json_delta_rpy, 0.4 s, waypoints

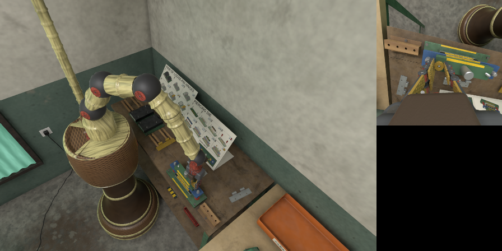R 419 -421 968, 0 0 -100, -46 89 0, 26. Base. Camera 113 -937 2173, 29 58 -76, 91 -41 3

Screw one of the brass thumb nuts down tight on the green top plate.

{"arm": {"position": {"x": -0.1, "y": -0.4, "z": 0.0}, "rotation": {"roll": 0.0, "pitch": 0.1, "yaw": -30.4}, "grip": 0.00}, "base": {"forward": 0.0, "left": -0.3, "turn_left": 0.0}}
